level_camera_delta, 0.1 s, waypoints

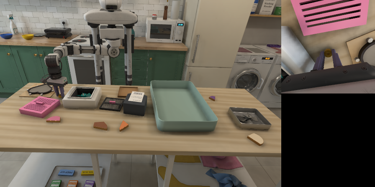R -498 544 908, -1 100 1, -98 -1 19, 24. Base. Camera 567, 2 50 87, 100 -3 0

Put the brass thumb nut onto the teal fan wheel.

R500481500500500500476 B500500500
